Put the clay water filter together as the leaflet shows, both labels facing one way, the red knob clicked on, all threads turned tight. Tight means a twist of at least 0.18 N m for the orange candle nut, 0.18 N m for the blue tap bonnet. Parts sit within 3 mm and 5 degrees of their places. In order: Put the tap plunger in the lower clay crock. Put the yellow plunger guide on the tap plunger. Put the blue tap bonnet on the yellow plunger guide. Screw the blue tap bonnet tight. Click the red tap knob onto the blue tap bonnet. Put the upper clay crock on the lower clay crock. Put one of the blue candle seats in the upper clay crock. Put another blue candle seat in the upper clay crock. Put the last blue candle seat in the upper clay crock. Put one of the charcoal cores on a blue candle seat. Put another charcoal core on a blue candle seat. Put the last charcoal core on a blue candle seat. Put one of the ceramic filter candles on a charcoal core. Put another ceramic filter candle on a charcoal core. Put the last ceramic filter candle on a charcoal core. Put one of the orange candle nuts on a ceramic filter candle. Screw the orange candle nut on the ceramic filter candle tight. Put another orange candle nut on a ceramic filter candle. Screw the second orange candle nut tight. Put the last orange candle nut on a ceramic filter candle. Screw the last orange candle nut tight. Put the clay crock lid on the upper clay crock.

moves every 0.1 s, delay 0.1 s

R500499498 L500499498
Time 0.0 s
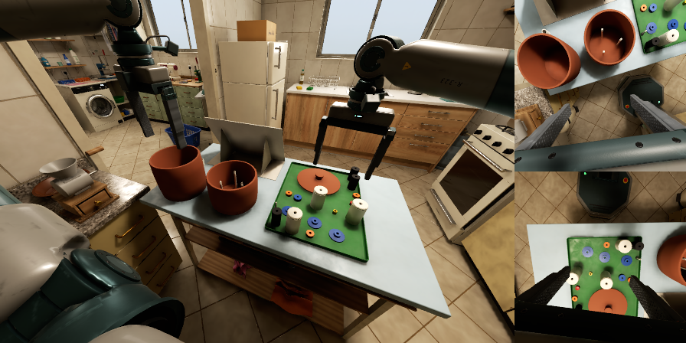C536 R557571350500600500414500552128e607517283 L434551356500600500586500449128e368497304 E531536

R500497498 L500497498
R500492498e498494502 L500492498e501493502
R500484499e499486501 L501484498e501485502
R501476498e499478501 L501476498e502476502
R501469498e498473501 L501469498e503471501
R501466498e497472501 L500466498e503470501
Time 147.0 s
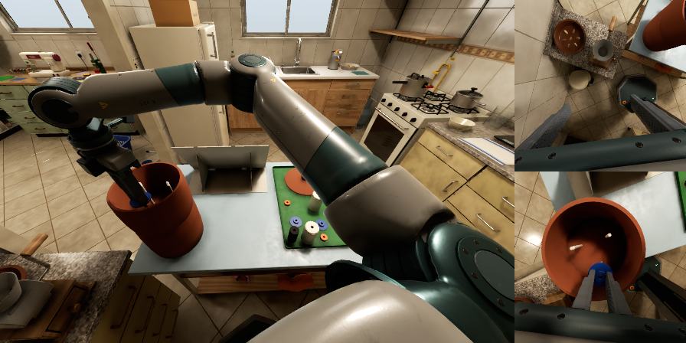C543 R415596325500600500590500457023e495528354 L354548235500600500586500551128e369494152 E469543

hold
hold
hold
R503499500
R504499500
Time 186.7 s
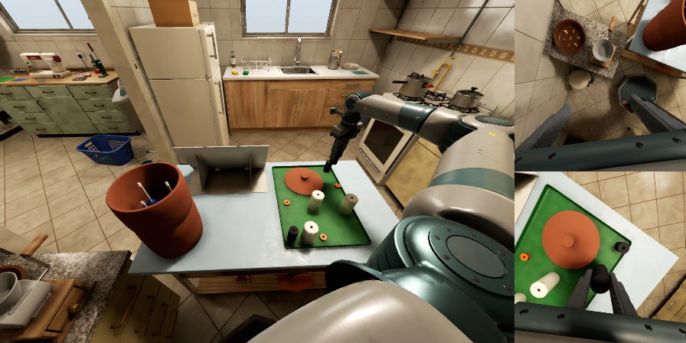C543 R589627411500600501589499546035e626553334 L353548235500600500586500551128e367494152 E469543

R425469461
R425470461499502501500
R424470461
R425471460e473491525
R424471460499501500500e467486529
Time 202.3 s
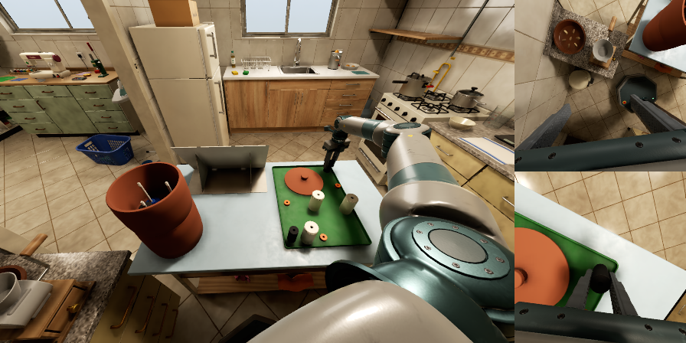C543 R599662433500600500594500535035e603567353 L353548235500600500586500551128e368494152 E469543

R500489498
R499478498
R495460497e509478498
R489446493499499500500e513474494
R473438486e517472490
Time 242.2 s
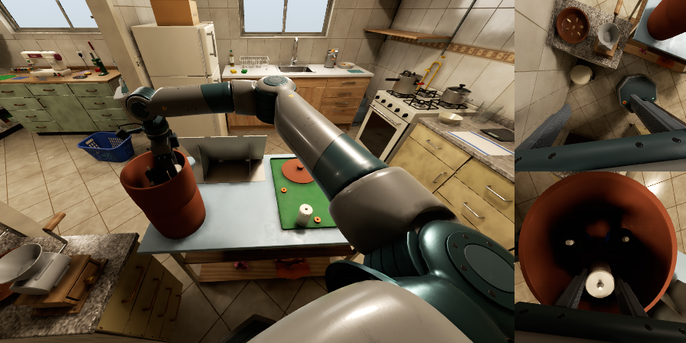C543 R424611363500600500464500593060e510541363 L354548235500600500586500551128e369494152 E469543

R501492500
R501481500
R501463500
R502445499
R511435498
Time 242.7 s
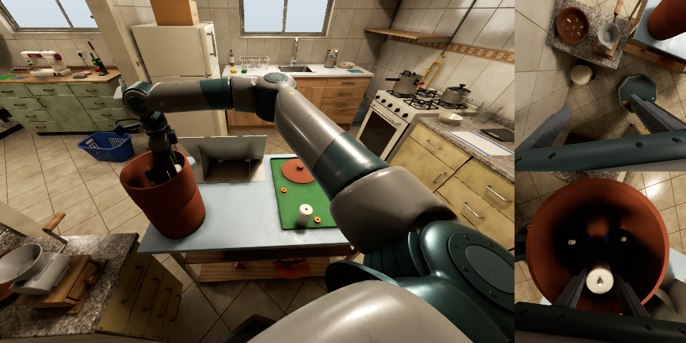C543 R424606363500600500464500593058e510538363 L354548235500600500586500551128e369494152 E469543

R526434497
R548451496
R567475494
R580498493
R585512493
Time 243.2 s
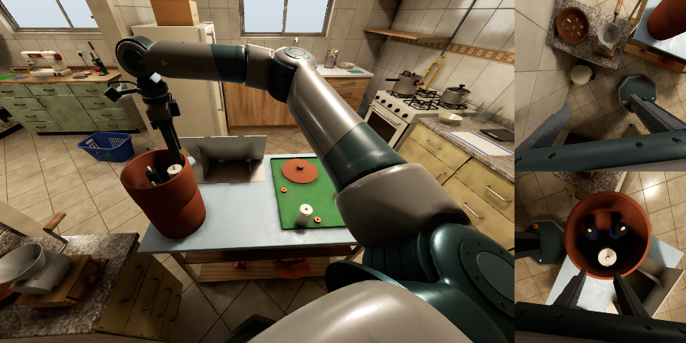C543 R436584362499600501464499593058e522526364 L354548235500600500586500551128e369494152 E469543

R585521493e578512510
R583527492
R581533491
R579537491
R579540492
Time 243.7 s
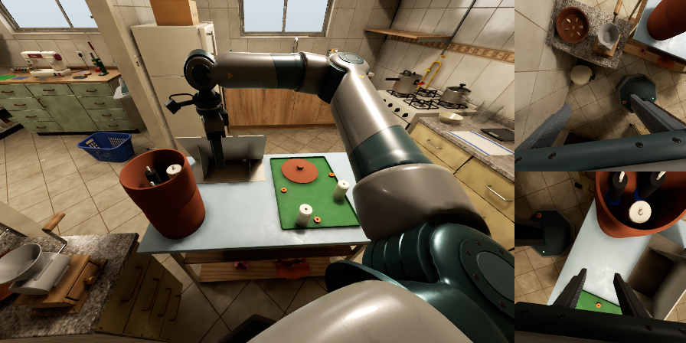C543 R469592359499600501464499593058e554531368 L353548235500600500586500551128e368494152 E469543

R578540493
R578540492e575525482
R577540492e576523476
R577540492
R576540492
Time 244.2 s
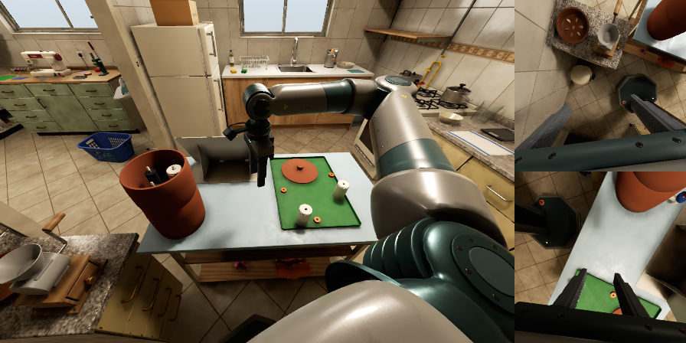C543 R500609356499600500464500593058e586542362 L353548235500600500586500551128e368494152 E469543

R576539492
R576539492
R574540492
R569540492
R556538493
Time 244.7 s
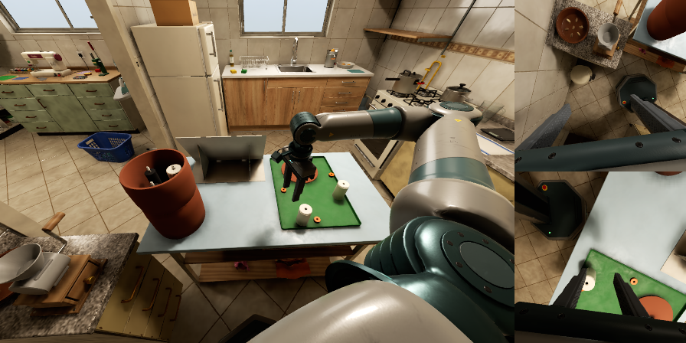C543 R531625353499600500464500593058e616552344 L353548235500600500586500551128e368494152 E469543

R538535496
R520526498
R509515499
hold
hold
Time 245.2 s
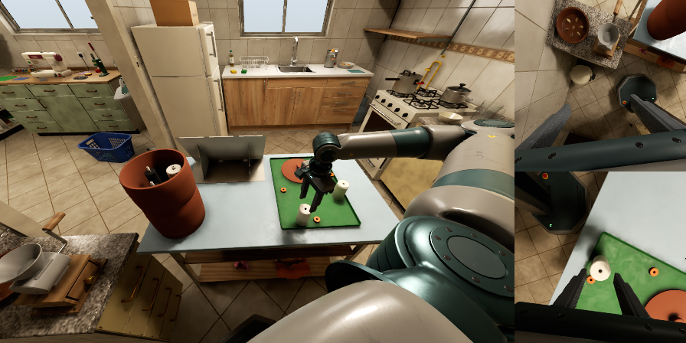C543 R547639351500600500464500593058e628555332 L353548235500600500586500551128e368494153 E469543

hold
hold
hold
hold
R498500500
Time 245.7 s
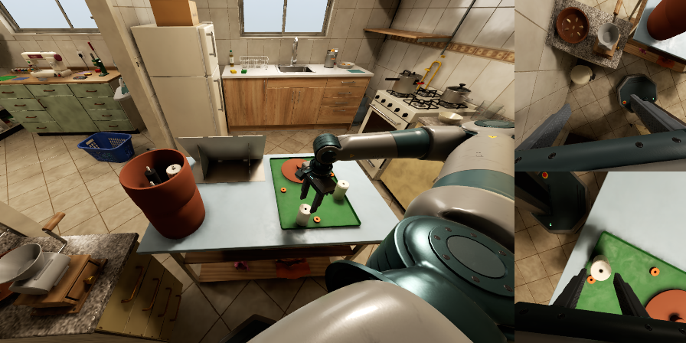C543 R547639351500600500464500593058e628555332 L353548235500600500586500551128e368494152 E469543

hold
R498499499
hold
hold
hold
R501509499500500500506
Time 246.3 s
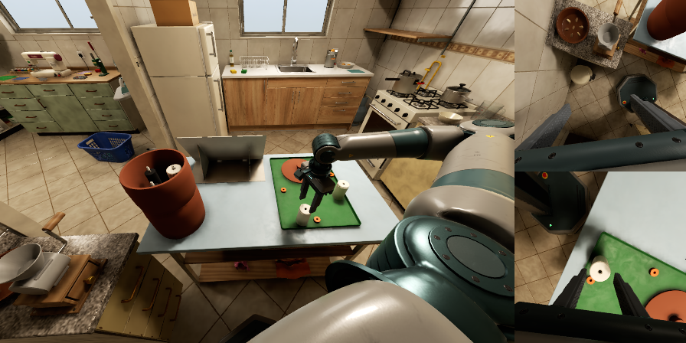C543 R547639351500600500464500593058e628555333 L353548235500600500586500551128e368494152 E469543

R501520499
R501532499
R501536499
R501533499e493504508
R500527499e494503507
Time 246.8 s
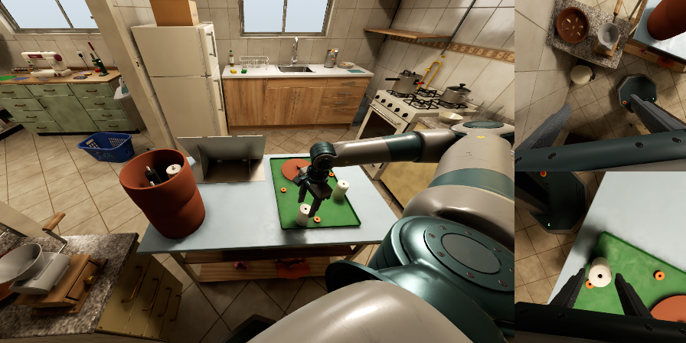C543 R547648351500600499464501593064e626557334 L353548235500600500586500551128e368494152 E469543

R500520499
R500515499
R501508499
hold
hold
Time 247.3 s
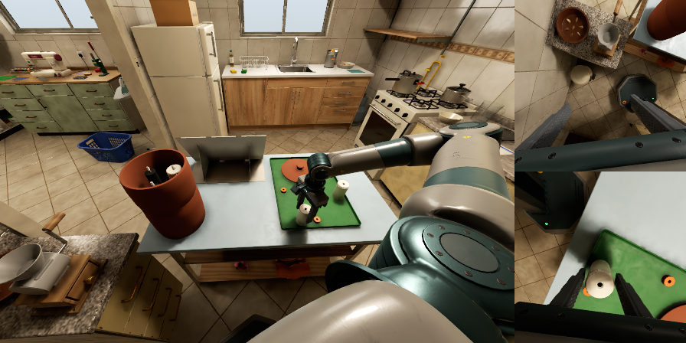C543 R547657351500600500464500593064e624558336 L353548235500600500586500551128e368494152 E469543

hold
R500500499500500500460
R500500499500500500460
R500500499500500500460
R501499499500500500490
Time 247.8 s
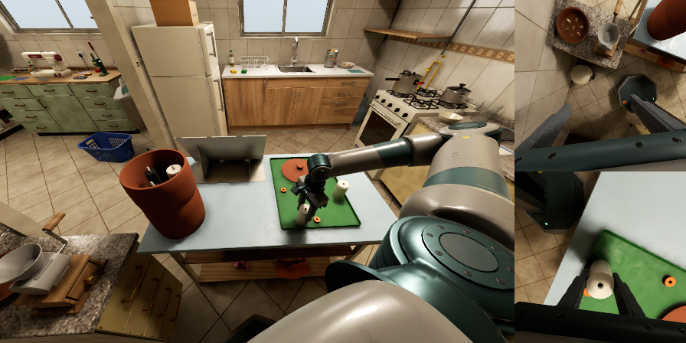C543 R547657351500600500464500593050e624558336 L353548235500600500586500551128e368494152 E469543

R501499499500500500490
R501499499500500500490
R500498499
R500490499
R499479500
R497460500500501500500
R492445500500502500500
R475436501500504500500
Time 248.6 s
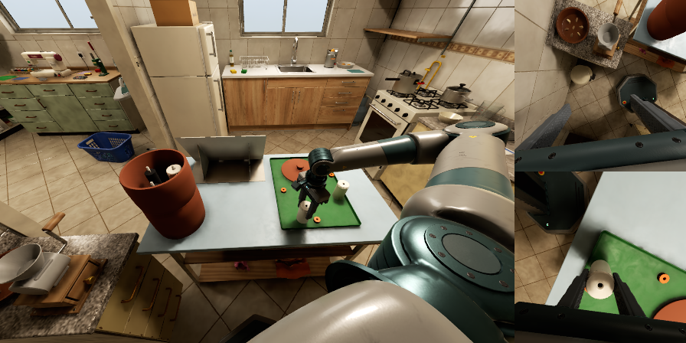C543 R546649351500600500465500594050e625557335 L353548235500600500586500551128e368494152 E469543

R458435502500505500500
R442438503500507500500e452483545 Le499500501
R434441504500508499500e439479551
R430443504500509500500e434475549
R429444503500510500500e430472545
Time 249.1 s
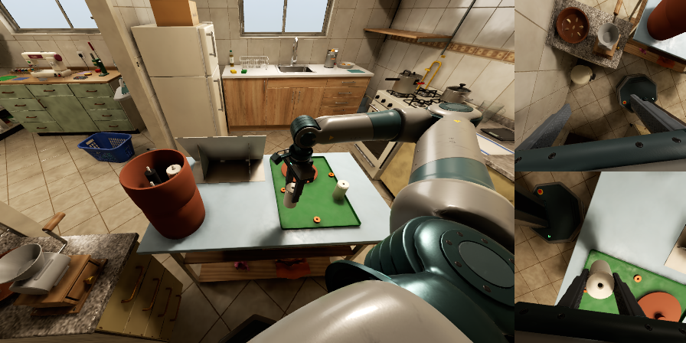C543 R526624353500600500474500596050e614551346 L353548235500600500586500551128e368494152 E469543

R430444503500510501500e429470538
R430444503500511500500e428467533
R430445503500511500500
R430445503500512500500
R430445503501512501500
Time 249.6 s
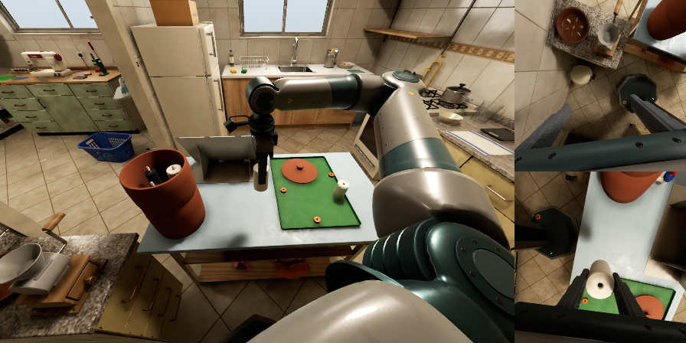C543 R497601355501600499489501599050e584539363 L353548235500600500586500551128e368494152 E469543

R430445504501512501500
R430445504501512501500e428463503
R429446503500512501500e427463498
R427451503501511501500
R423458504501511501500
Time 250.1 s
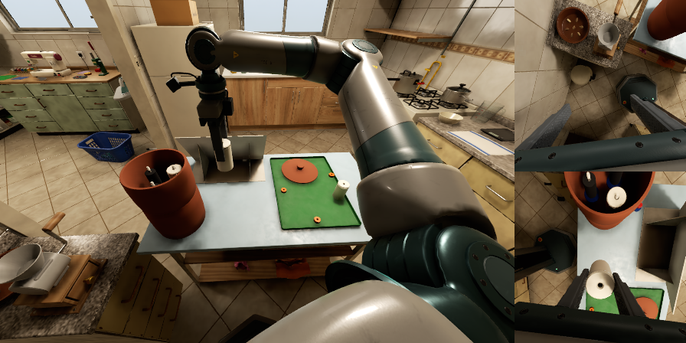C543 R468578357500600499506501600050e554524366 L353548235500600500586500551128e368494152 E469543

R420467505501511500500
R417476505501511501500
R415484505501510501500
R414490506501509501500
R417495506501508501500
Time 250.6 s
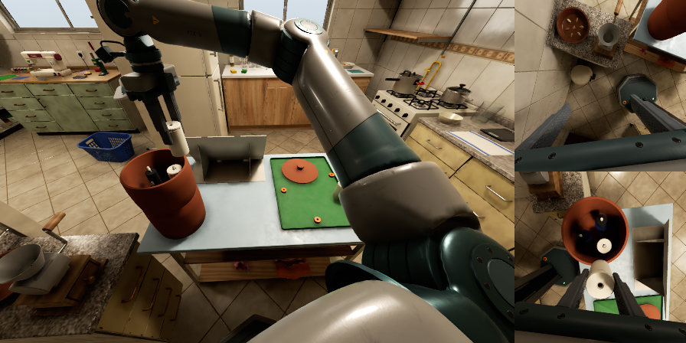C543 R433567359501600499522501598050e521515360 L353548235500600500586500551128e369494152 E469543

R421498506501508501500
R434514505502506501500
R450534504502505501500
R470546503502503501500
R487544503
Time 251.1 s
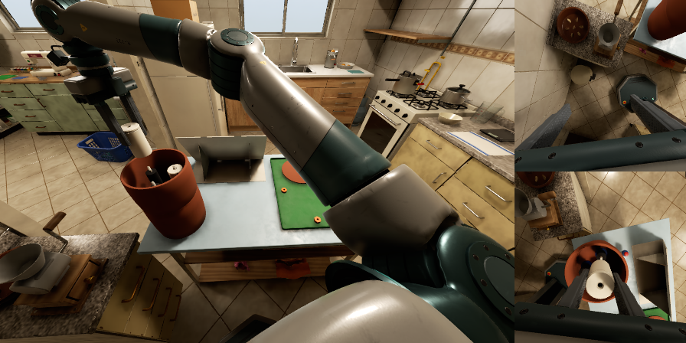C543 R404572361501600499531500595050e489518347 L354548235500600500586500551128e369494152 E469543

R498530502
R502516501
hold
hold
hold
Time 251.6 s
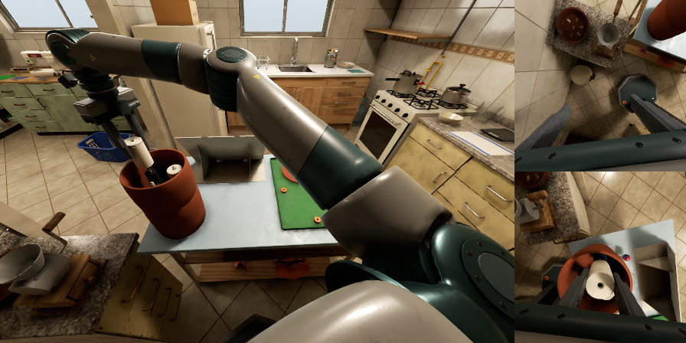C543 R402582361500600500532500595050e485525347 L354548235500600500586500551128e369494152 E469543

hold
hold
hold
R504498500
R505498499
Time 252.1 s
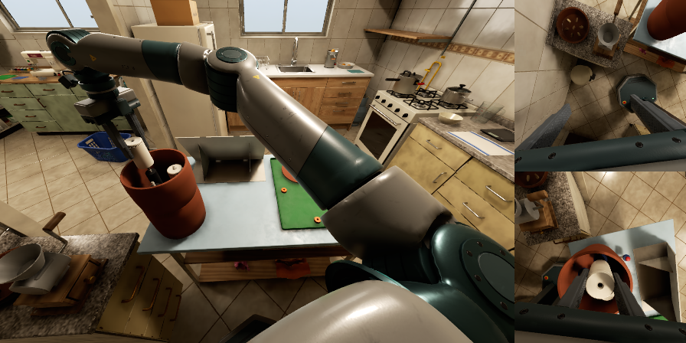C543 R402582362500600500532500595050e486525347 L354548235500600500586500551128e369494152 E469543

hold
hold
hold
R502507500
R502516500
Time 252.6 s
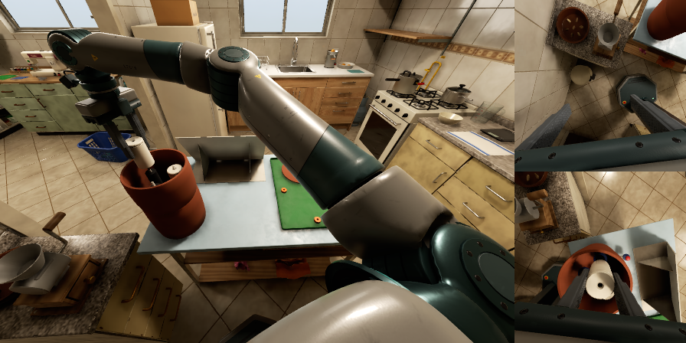C543 R403582362500600500532500595050e486525347 L354548235500600500586500551128e369494152 E469543

R502522500
R502521500
R502514500
hold
hold
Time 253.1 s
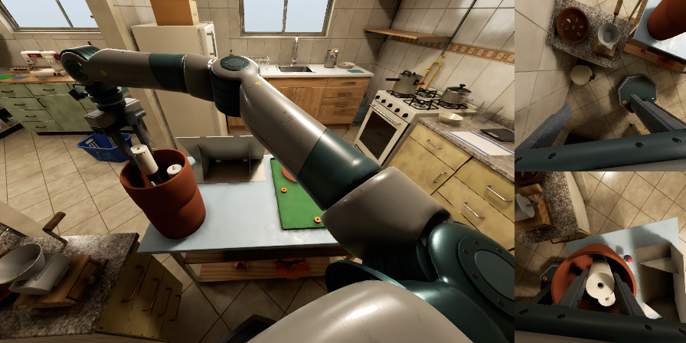C543 R403590362500600500532500595050e487529349 L354548235500600500586500551128e369494152 E469543

hold
hold
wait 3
R501498498
hold
hold
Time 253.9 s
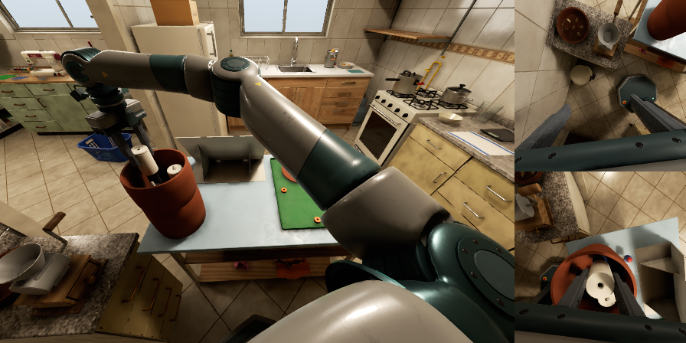C543 R403590362500600500532500595050e487529349 L354548235500600500586500551128e369494152 E469543

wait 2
R502499499
R502500500
R501502500
R501504500
R501506499
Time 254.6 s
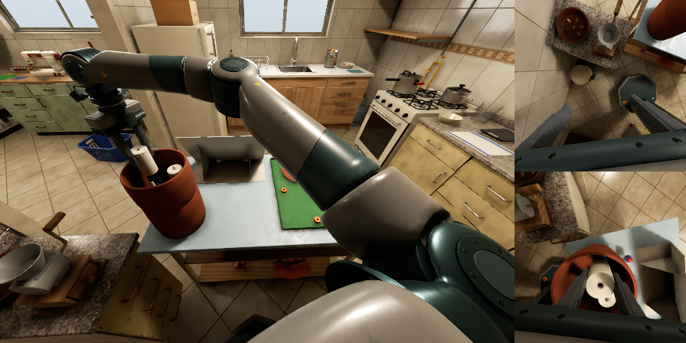C543 R402590362500600500532500595050e487529349 L354548235500600500586500551128e369494152 E469543

R502506499
hold
hold
R502499499
hold
hold
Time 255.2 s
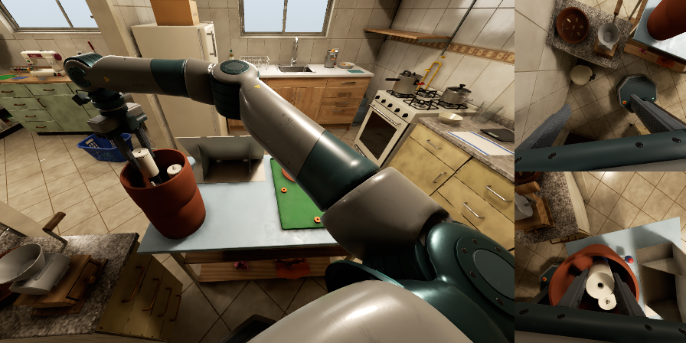C543 R402593362500600500532500595050e487530349 L354548235500600500586500551128e369494152 E469543

R502508499
R502518500
R502530500
R502535500
R502532500
R502524499
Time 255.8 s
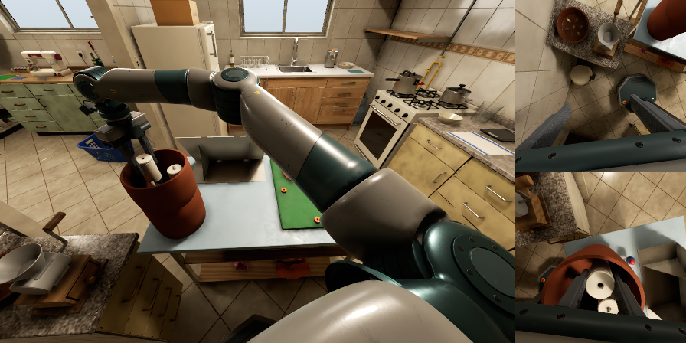C543 R402601362500600500532500595050e487535351 L354548235500600500586500551128e369494152 E469543

R502517499
R502512499
R502511500
R502510500
R502507500
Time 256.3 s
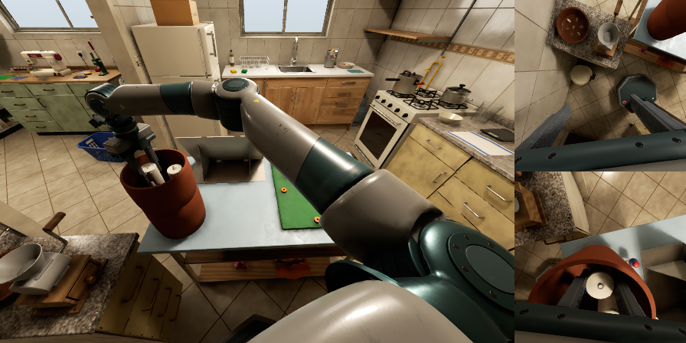C543 R402609362500600500532500595050e487540351 L354548235500600500586500551128e369494152 E469543

hold
hold
hold
R502499499500500500510
R502499499500500500508
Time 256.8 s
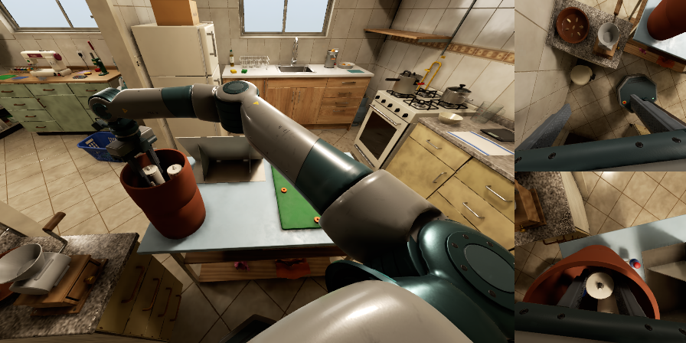C543 R402612362500600500532500595050e487541352 L354548235500600500586500551128e369494152 E469543

R502497499
R502487499
R501473499
R501453499e497472492
R504439499
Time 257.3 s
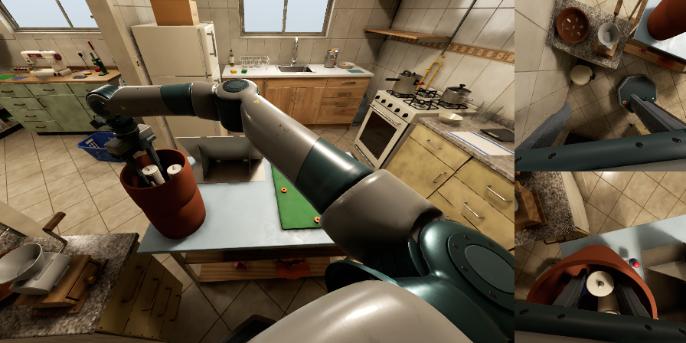C543 R402608362500600500532500595058e487539351 L354548235500600500586500551128e369494152 E469543

R517432501
R533437503
R556458507
R572480509
R583496511
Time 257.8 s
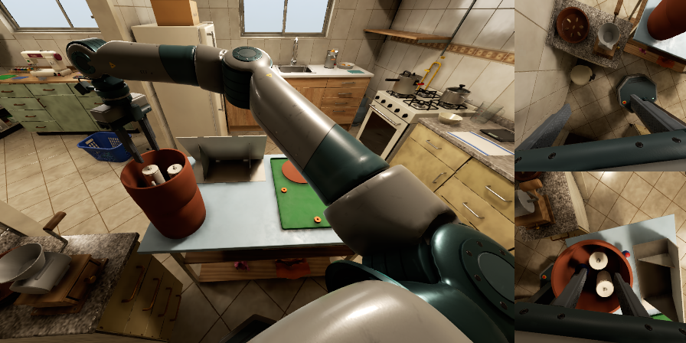C543 R410584363500600501532499595058e496524353 L354548235500600500586500551128e369494152 E469543

R586503511
R587507510
R586509509
R586513509
R586516509
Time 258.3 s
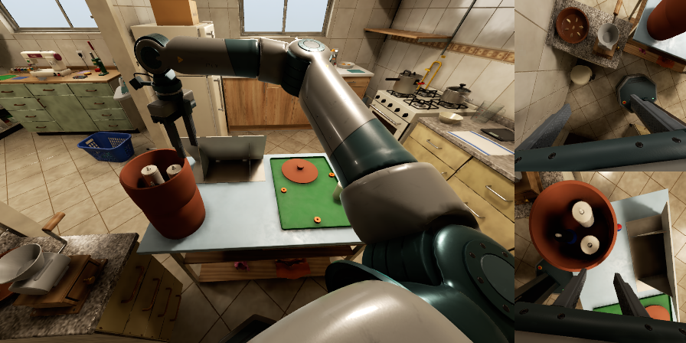C543 R444585367499600501532499595058e529524365 L353548235500600500586500551128e369494152 E469543

R585521510e581514504
R584524510
R583526510
R583527509
R583527509
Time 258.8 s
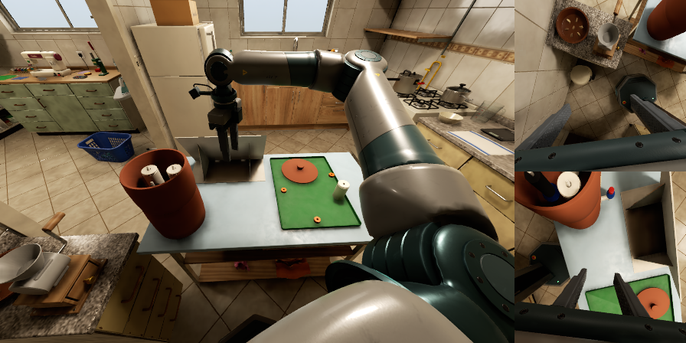C543 R478593371499600501532500595058e563529367 L353548235500600500586500551128e368494152 E469543

R582527509
R582526509e573521475
R581527509e572521470
R581526509e568520466
R581527509e565521462
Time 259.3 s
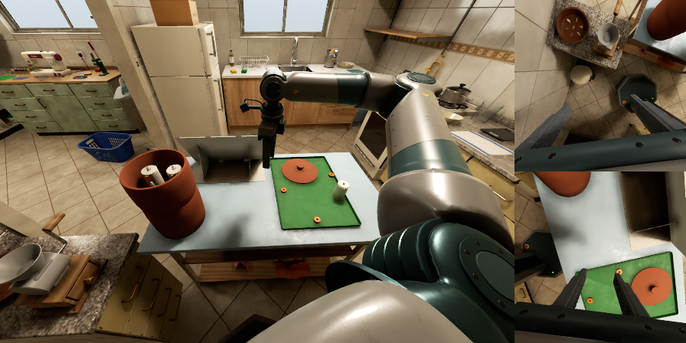C543 R511604375500600500532500595058e595539358 L353548235500600500586500551128e368494152 E469543

R581526509e561521459
R581526509e557518456
R581526509
R581526509
R581526509
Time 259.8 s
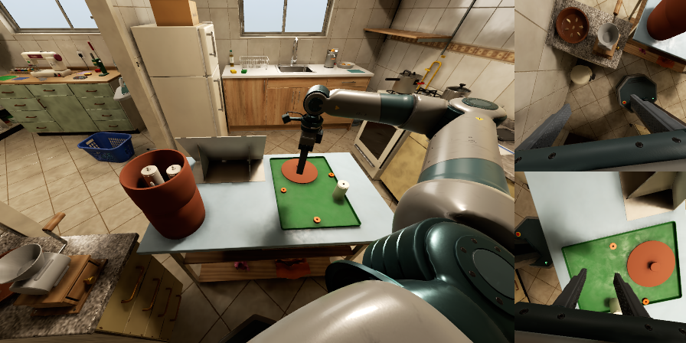C543 R545616379500600500532500595058e620548340 L353548235500600500586500551128e368494152 E469543

R581526509
R580526509
R580526508
R577527508
R570528508
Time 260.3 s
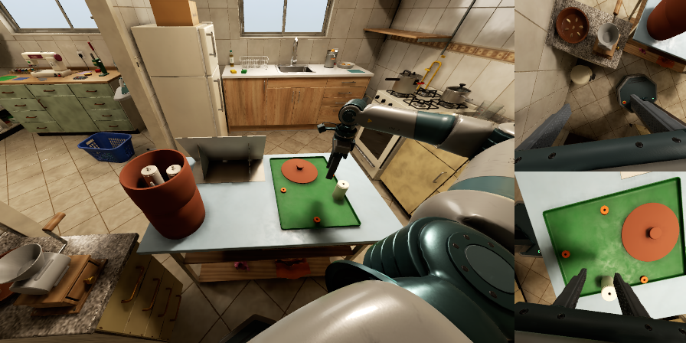C543 R578627384500600499532501595058e636553322 L353548235500600500586500551128e367494152 E469543

R553529505
R534527503e504504490
R517519501e501505496
hold
hold
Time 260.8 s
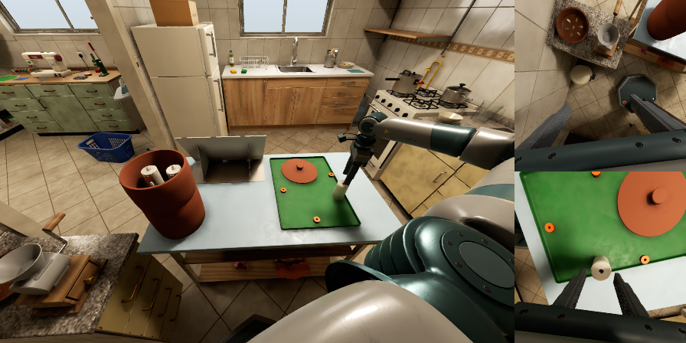C543 R598639386500600499532501595058e640555314 L353548235500600500586500551128e367494153 E469543

hold
hold
hold
hold
R498499499
R497499499
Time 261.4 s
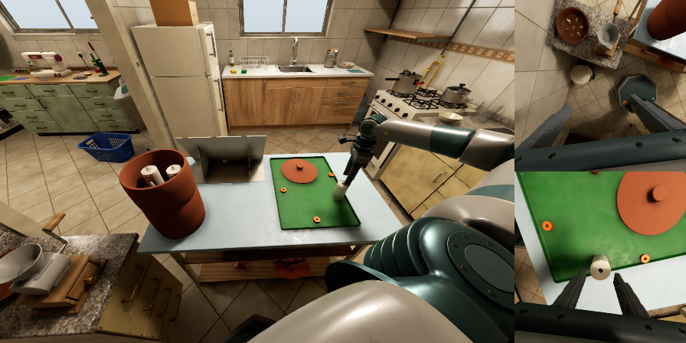C543 R599639386500600500532500595058e640555314 L353548235500600500586500551128e367494152 E469543

hold
hold
hold
R500509498500500501506
R501519498
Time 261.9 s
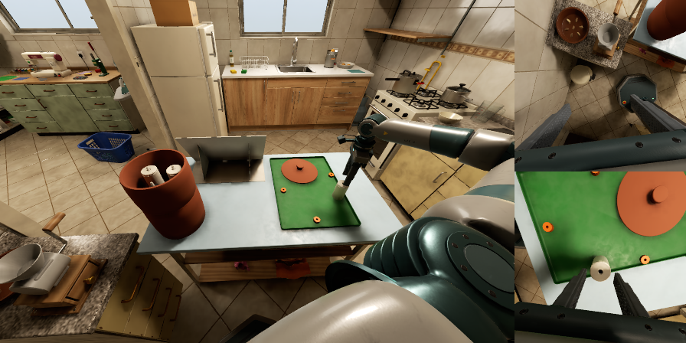C543 R598639386500600500532500595058e640555314 L353548235500600500586500551128e367494152 E469543

R501531498
R501535499
R500533500
R500527499
R500519499
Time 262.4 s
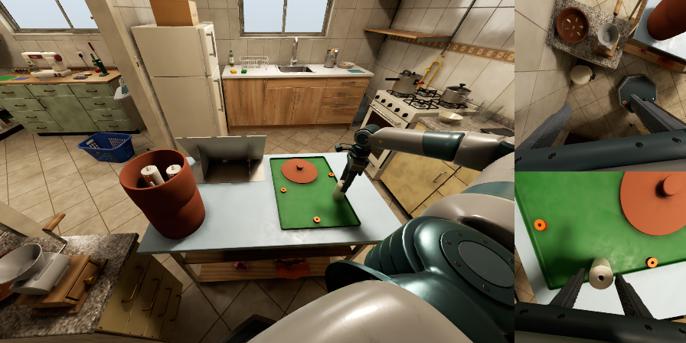C543 R599651386500600499532501595064e639555317 L353548235500600500586500551128e367494152 E469543

R500514498
R500508499
hold
hold
hold
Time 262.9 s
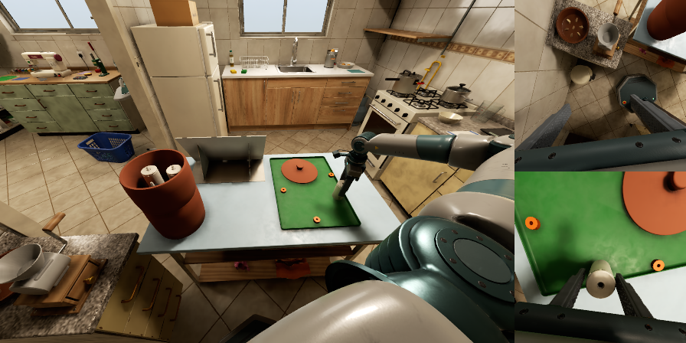C543 R598657386500600500532501595064e638555319 L353548235500600500586500551128e367494152 E469543

hold
R500499499500500500460
R500499499500500500460
R500499499500500500460
R500499499500500500490
R500499499500500500490
R500499499500500500490
R499494499
R498484498500501500500
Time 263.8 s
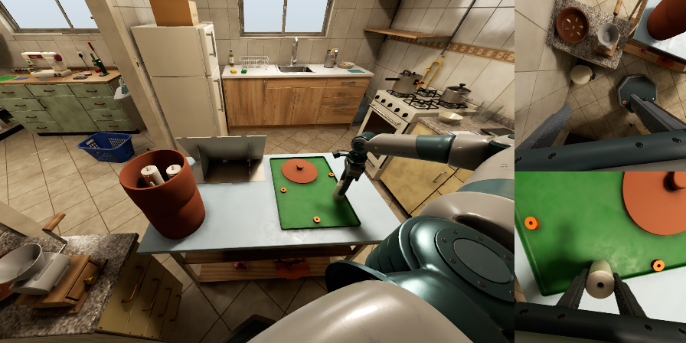C543 R598657386499600500532501595052e638555319 L353548235500600500586500551128e367494152 E469543

R490471497501502500500
R477459493501504500500
R459453489500505500500
R442452485500507500500
R430454483499508500500
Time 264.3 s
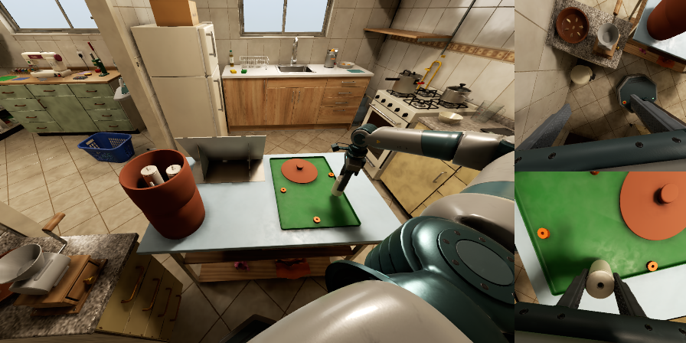C543 R592646385499600501535500594052e639555317 L353548235500600500586500551128e367494152 E469543

R424456481499510500500
R422456481499510500500
R422456480499511500500
R422456480500512500500e464486544 Le500500500
R422456480500513500500e459482546
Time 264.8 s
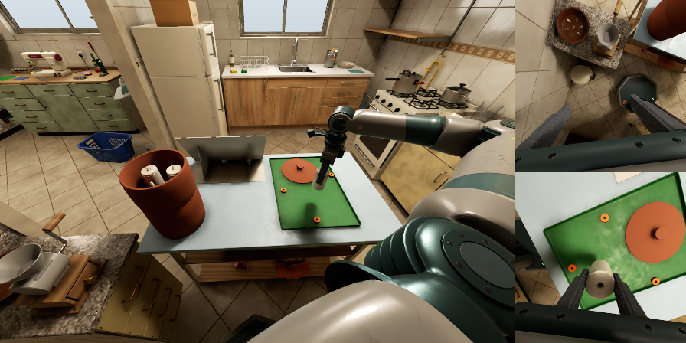C543 R562628378500600500548500588052e631553329 L353548235500600500586500551128e368494152 E469543

R423456481500513500500e453478547
R423456481499513500500e447475547
R423457481499513501500e441473545
R423456481500514501500e437472542
R423457480500514501500e432469538
